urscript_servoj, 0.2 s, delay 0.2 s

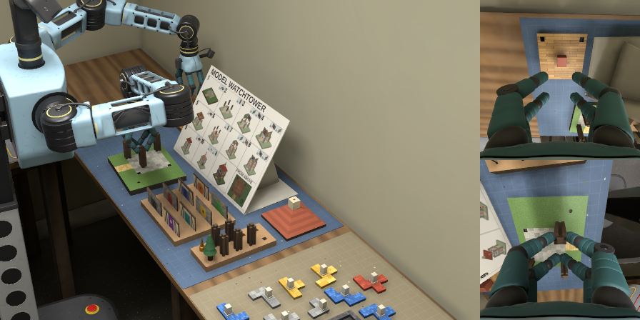R joints 95 12 -101 111 -89 79 96, 331 31 119, -1 -1 -100, -100 -3 1, 12, tips 19 -14 131, 19 14 131, -19 6 128, -19 -6 128. L joints 102 37 -113 70 -76 78 -52, 580 255 143, 0 0 -100, 13 -99 0, 34, tips 19 25 131, 19 -25 131, -19 -25 131, -19 25 131. Torso joints 692. Base. Camera -178 -1845 1305, 34 77 -54, 91 -41 0
servoj([1.6568, 0.2144, -1.7645, 1.9387, -1.5508, 1.3865, 1.6800]) # right
rq_move(228) # right
set_thumb([0.019, -0.014, 0.131]) # right
set_index([0.019, 0.014, 0.131]) # right
set_middle([-0.019, 0.006, 0.128]) # right
set_ring([-0.019, -0.006, 0.128]) # right
servoj([1.7816, 0.6408, -1.9746, 1.2244, -1.3196, 1.3685, -0.9163]) # left
rq_move(178) # left
set_thumb([0.019, 0.025, 0.131]) # left
set_index([0.019, -0.025, 0.131]) # left
set_middle([-0.019, -0.025, 0.131]) # left
set_ring([-0.019, 0.025, 0.131]) # left
set_torso([0.692])
set_base([0.000, 0.000, 0.0000])

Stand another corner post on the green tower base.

servoj([1.6086, 0.1263, -1.7985, 1.8872, -1.6041, 1.3434, 1.7137]) # right
rq_move(255) # right
set_thumb([0.019, -0.004, 0.127]) # right
set_index([0.019, -0.003, 0.124]) # right
set_middle([-0.019, -0.001, 0.125]) # right
set_ring([-0.019, 0.000, 0.125]) # right
rq_move(177) # left
set_base([0.000, 0.000, 0.0002])
